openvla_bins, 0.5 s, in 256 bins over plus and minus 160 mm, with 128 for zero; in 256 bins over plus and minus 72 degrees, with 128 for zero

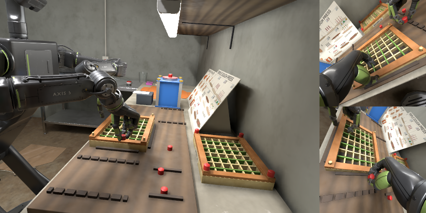R -129 102 682, -6 96 28, 52 -21 83, 10, tips 15 34 124, 24 57 126, 6 59 124, -10 43 56, -22 42 51. L -231 41 876, -7 96 27, -100 -8 3, 34, tips 15 -22 124, 23 -71 125, 6 -71 126, -10 -42 60, -22 -40 55. Base. Camera 1232, 7 -96 -28

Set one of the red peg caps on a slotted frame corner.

46 106 154 130 91 117 0 128 128 128 128 128 128 128 128 128 128 128 128 128 128 128 161 99 205 129 129 128 88 128 128 128 129 129 129 128 128 128 128 129 132 129 128 132 128 128 128
